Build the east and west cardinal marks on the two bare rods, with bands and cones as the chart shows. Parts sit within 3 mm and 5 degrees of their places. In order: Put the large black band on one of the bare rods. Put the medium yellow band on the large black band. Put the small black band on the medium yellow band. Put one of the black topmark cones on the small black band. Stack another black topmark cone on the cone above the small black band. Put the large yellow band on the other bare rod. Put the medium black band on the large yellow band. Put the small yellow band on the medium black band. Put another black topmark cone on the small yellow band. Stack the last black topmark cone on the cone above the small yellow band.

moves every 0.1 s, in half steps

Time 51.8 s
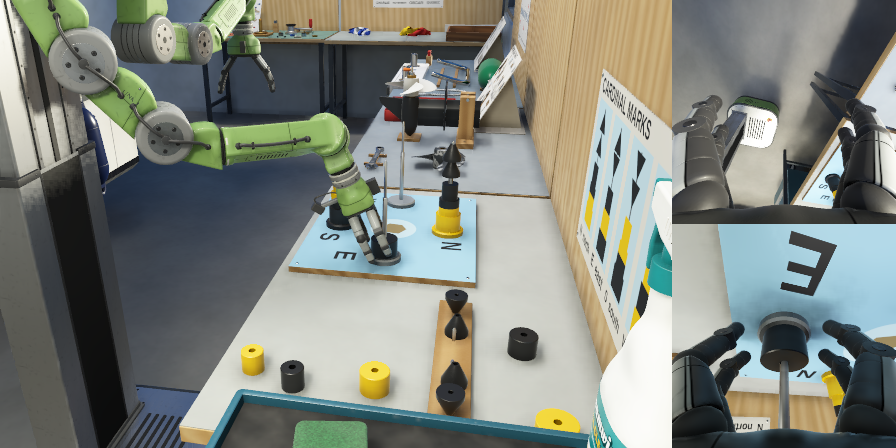C523 R520634538539592501495501600083t518450647i518549646m482549646r482452646e424566511 L434582695500600500600500506126t518574647i518426647m482426647r482574647e411542625

hold
hold
R486492499
R466482496
R451474489500504500500
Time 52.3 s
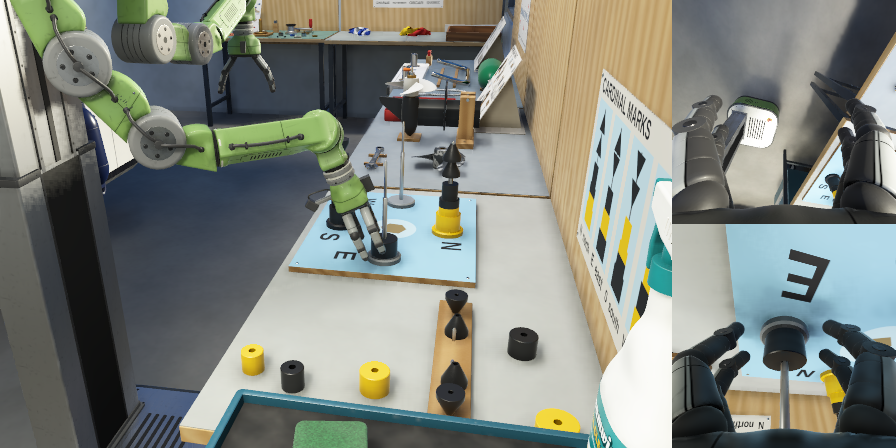C523 R515632537539592501495501600083t518450647i518549646m482549646r482451646e420568510 L435582695500600500600500506126t518574647i518426647m482426647r482574647e411542625

R442468474500508500500
R447466450500512498500
R460470425500518498500
R474478407500522500500
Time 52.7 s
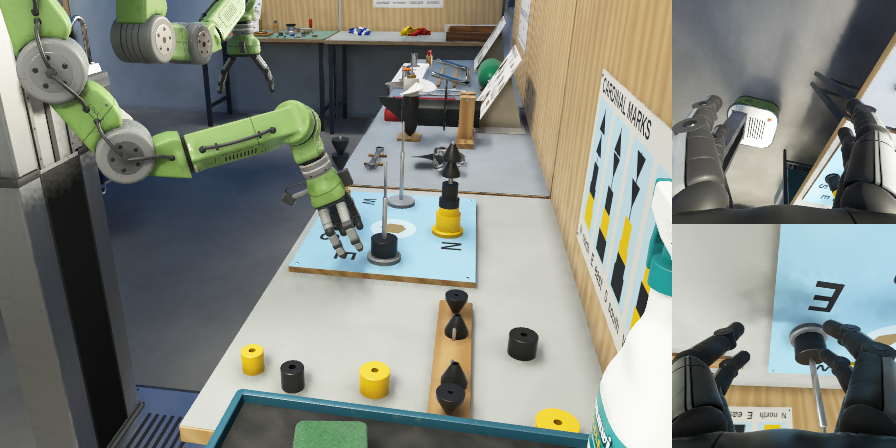C523 R506626528540592498504501600083t518450647i518549646m482549646r482451646e408573504 L434582695500600500600500506126t518574647i518426647m482426647r482574647e411542625

R487486398500522500500
R495494395500522500500
R501498394500522498500
R503500394498524498500
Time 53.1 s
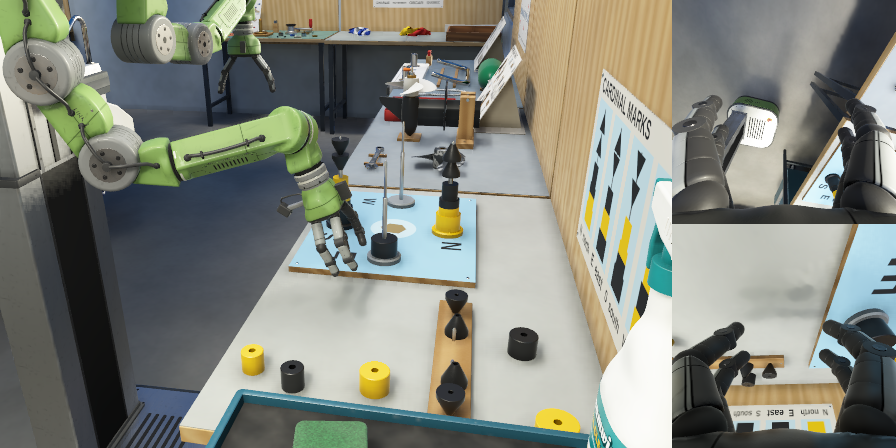C523 R505624505539592492520500598083t518450647i518549646m482549646r482451646e404574499 L434582695500600500600500506126t518574647i518426647m482426647r482574647e411542625

R503502396498524498500
R503502396498524500500
R503500396498522500500
R503498396498522498500
